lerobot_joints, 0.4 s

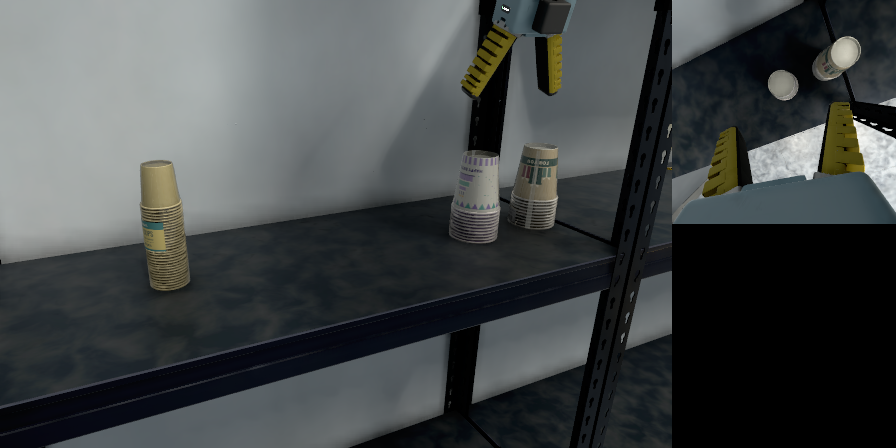R joints -2 8 32 21 60 -32 2, 657 -249 230, 28 -4 -96, -12 -99 1, 92. Torso joints 328. Camera 80 273 316, 85 -39 -35, -41 -91 0
{"j1.pos": -2.2, "j2.pos": 8.2, "j3.pos": 31.6, "j4.pos": 20.6, "j5.pos": 59.7, "j6.pos": -31.6, "j7.pos": 1.8, "grip.pos": 100, "t1.pos": 327.6}

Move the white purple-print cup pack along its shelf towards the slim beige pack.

{"j1.pos": 0.6, "j2.pos": 3.2, "j3.pos": 29.2, "j4.pos": 22.6, "j5.pos": 50.0, "j6.pos": -22.3, "j7.pos": 14.6, "grip.pos": 100, "t1.pos": 326.2}
